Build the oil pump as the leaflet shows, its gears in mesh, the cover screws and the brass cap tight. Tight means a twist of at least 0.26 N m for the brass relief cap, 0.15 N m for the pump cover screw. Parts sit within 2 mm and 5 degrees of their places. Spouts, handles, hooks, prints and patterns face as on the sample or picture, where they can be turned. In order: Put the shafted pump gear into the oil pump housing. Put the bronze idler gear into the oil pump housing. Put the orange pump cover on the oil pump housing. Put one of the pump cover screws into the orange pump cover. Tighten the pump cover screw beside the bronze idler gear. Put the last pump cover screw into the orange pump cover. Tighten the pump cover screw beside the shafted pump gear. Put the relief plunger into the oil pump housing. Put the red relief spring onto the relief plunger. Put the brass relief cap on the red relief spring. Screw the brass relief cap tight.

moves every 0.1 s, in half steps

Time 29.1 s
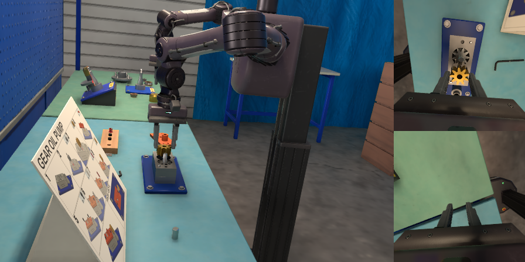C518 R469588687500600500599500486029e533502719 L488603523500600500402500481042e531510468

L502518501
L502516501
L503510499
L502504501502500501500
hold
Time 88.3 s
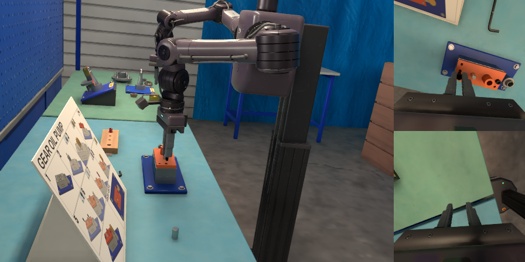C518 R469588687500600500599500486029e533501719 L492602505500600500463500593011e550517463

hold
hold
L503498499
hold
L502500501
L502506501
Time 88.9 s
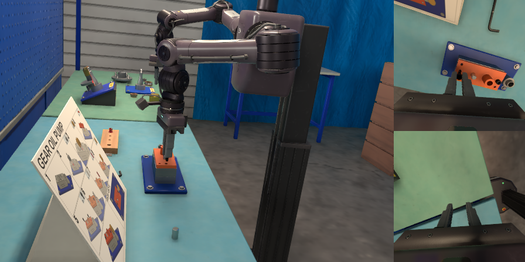C518 R469588687500600500599500486029e533501719 L492602505500600500463500593011e549517463

L502514501
L502518501
L503514499
hold
hold
hold
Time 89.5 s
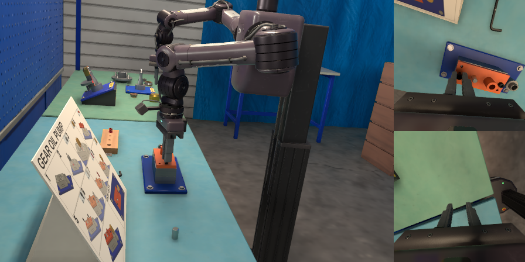C518 R469588687500600500599500486029e533501719 L492605505500600500463500593011e549517463

hold
hold
L501500503
hold
L502498501
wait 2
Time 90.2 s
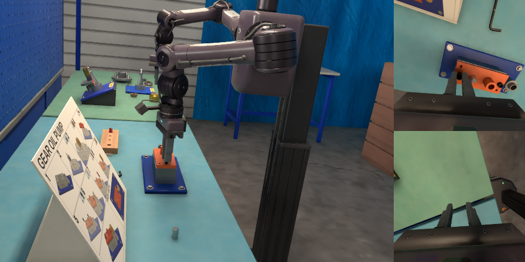C518 R469588687500600500599500486029e533501719 L491605505500600500463500593011e548517463

L503506499
L503512499500508500500
L502508501500548500500
L502502501500592500500
L502502501500614500500
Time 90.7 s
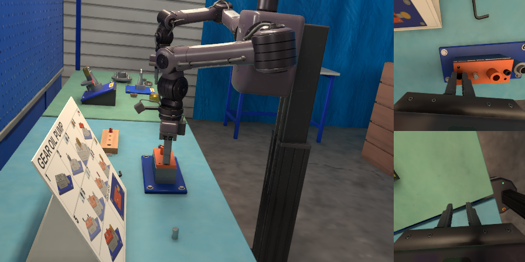C518 R469588687500600500599500486029e533501719 L492607505500600500509500600011e548517463

L502502501500620500500
L502502501500622500500
L502502501500620500500
L502502501500618500500
L502502501502618501500
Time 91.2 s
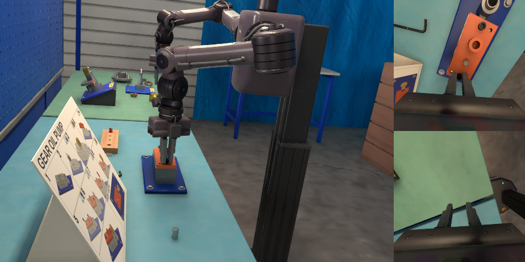C518 R469588687500600500599500486029e533501719 L492607505500600500593500536011e548517463

L502502501502620501500
L502502501500620500500
L502502501500620500500
L502502501500620500500
L502502501500620500500
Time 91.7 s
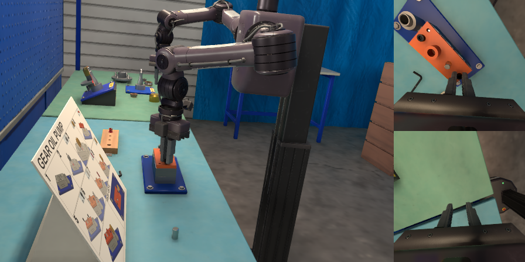C518 R469588687500600500599500486029e533501719 L492607505500600500573500431011e548518463

L502502501500620500500
L502502501500620500500
Re498498499 L502502501500620500500e494492501
L502502501500620500500
L502502501500620500500
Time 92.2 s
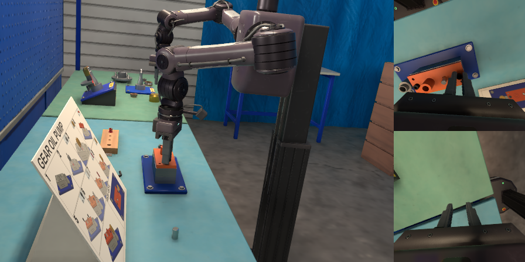C518 R469588687500600500599500486029e533500719 L492607505500600500470500405011e548517463

L502500501500620500500
L502500501500620500500
L502500501500620500500
L502500501500618500500
L502500501500618500500
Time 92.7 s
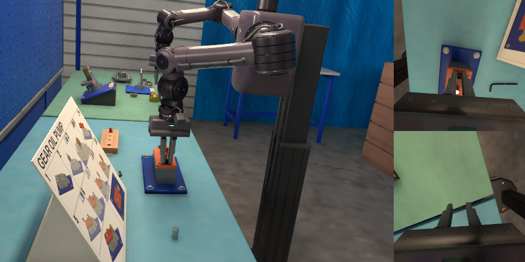C518 R469588687500600500599500486029e533500719 L492607505500600500401500486011e548518463

L502500501500610500510e496494502
L502500501500570500507
hold
hold
hold
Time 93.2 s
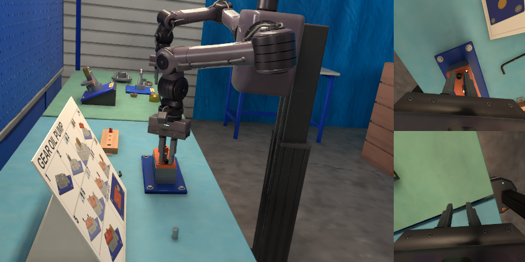C518 R469588687500600500599500486029e533500719 L492607505500600500404500528018e548517463

L502500501500500500500
L502498501500492500500
L503498499500450500500
L503498499500406500500
L503500499500386500500
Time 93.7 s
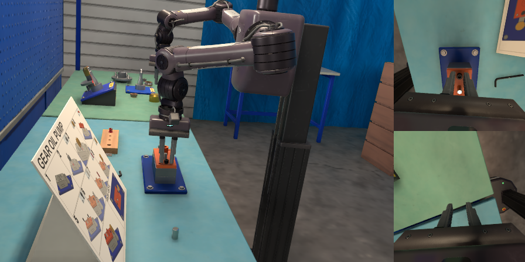C518 R469588687500600500599500486029e533500719 L492607505500600500402500481018e548517463

L500500500500382500500
L503500499500382500500
L503498499500382500500
L503498499500380500500
Re497500498 L502498501499380502500e497494501
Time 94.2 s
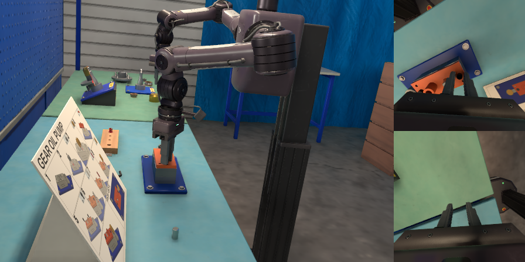C518 R469588687500600500599500486029e533500719 L492607505501600500475500403018e548518463

L502498501499382502500
L500498500500382500500
L503500499500382500500
L503498499500382500500
L503498499500380500500
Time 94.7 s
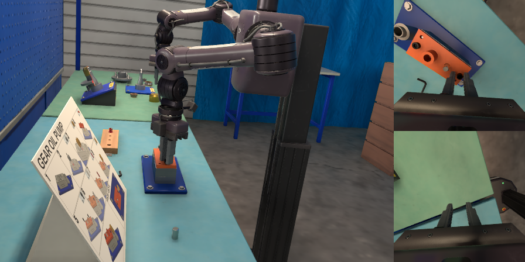C518 R469588687500600500599500486029e533500719 L491607505500600500576500435018e548518463

L503500499500380500500
L502500501500382500500
Re497500498 L502498501500382500500e494492501
L503498499500382500500
L500498500500380500500
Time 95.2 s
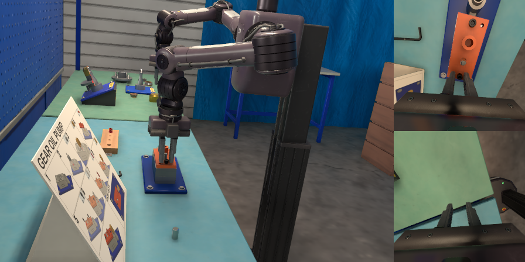C518 R469588687500600500599500486029e533501719 L491607505500600500592500540018e548518463

L503500499500380500500
L503498499500382500500
L503498499500382500500
L502498501500382500500
L502498501500382500500
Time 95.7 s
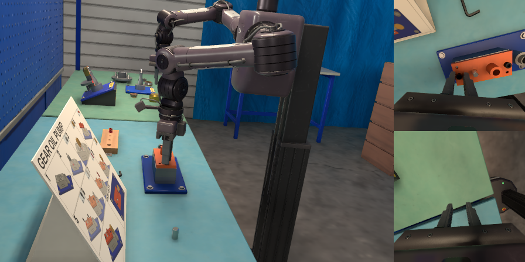C518 R469588687500600500599500486029e533501719 L491607505500600500504500600018e548518463

L502500501500390500482
L503500499500430500500
hold
L502498501
L502498501502508501500
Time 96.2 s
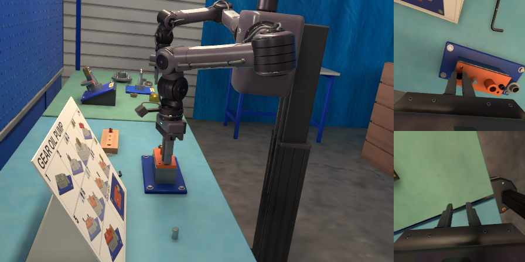C518 R469588687500600500599500486029e533501719 L492607505500600500463500593011e548518463

L502498501502550501500e496494502
L502498501500594500500
L502498501500614500500
L502498501500618500500
L502498501500620500500
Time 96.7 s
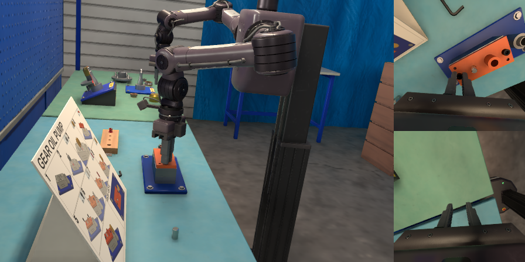C518 R469588687500600500599500486029e533500719 L492607505500600500551500586011e548518463

L502498501500618500500
L502498501500618500500
L502498501500618500500
Re498498496 L502498501500618500500e494492501
L502498501500618500500
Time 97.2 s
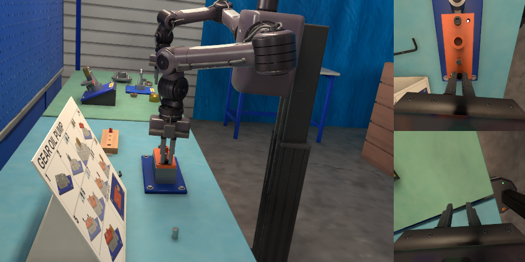C518 R469588687500600500599500486029e533500718 L492607505500600500600500495011e548518463

L502498501500628500500
L502498501500624500500
L502498501500618500500
L502498501500618500500
L502498501500618500500
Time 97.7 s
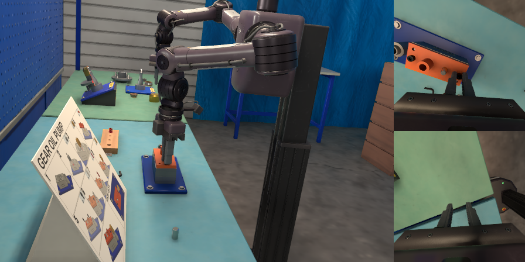C518 R469588687500600500599500486029e533500718 L492607505500600500535500406011e548518463

L502498501500618500500
L502498501500618500500
L502498501500618500500e493494503
Re496506500 L502498501499620502500
L502498501499620502500e493494503
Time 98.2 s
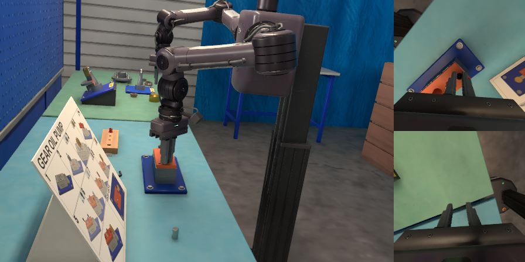C518 R469588687500600500599500486029e533500719 L492607505500600500431500428011e548518463

L502498501500618500500
L502498501500618500500
L502498501499618502500
L502498501500610500510
L502498501500570500507
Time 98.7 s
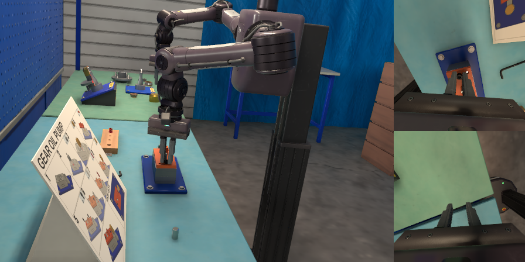C518 R469588687500600500599500486029e533500719 L492607505501600500403501523011e548517463

hold
hold
hold
hold
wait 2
L502500501500450500500
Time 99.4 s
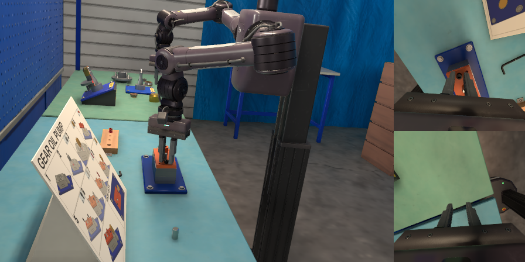C518 R469588687500600500599500486029e533500719 L492607505500600500404500527018e548517463

L502500501500402500500
L503498499500384500500
L503498499500382500500
L503500499500380500500
L503500499499382502500
